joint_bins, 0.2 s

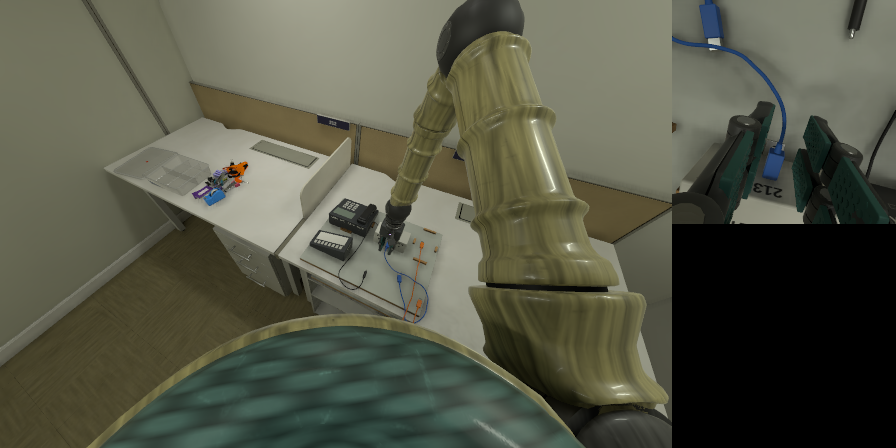R joints 118 7 -3 111 -8 -7 36, 628 -293 105, -2 0 -100, 58 81 -1, 28. Torso joints 805. Camera 126 -10 899, 63 -8 -77, -13 -99 0

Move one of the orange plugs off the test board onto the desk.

134 135 129 135 135 130 133 70 128
